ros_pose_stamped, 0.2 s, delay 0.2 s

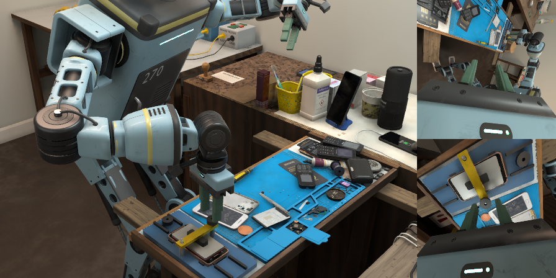R 475 -339 846, -1 0 -100, -90 44 1, 38. L 412 225 1089, 9 -72 -69, -14 -70 70, 41. Base. Camera 945 -1145 1535, -45 76 -47, 86 51 0
right_pose: {position: {x: 0.4753, y: -0.3386, z: 0.8460}, orientation: {x: 0.531, y: -0.847, z: -0.002, w: 0.003}}
right_gripper: {position: 0.0384}
left_pose: {position: {x: 0.4120, y: 0.2251, z: 1.0887}, orientation: {x: 0.918, y: -0.046, z: 0.068, w: 0.387}}
left_gripper: {position: 0.0405}
base: {forward: 0.0000, left: 0.0000, turn_left: 0.000}

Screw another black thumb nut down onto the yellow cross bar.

right_pose: {position: {x: 0.4630, y: -0.3407, z: 0.8465}, orientation: {x: 0.671, y: -0.741, z: -0.001, w: 0.002}}
left_pose: {position: {x: 0.4120, y: 0.2250, z: 1.0887}, orientation: {x: 0.919, y: -0.046, z: 0.068, w: 0.387}}
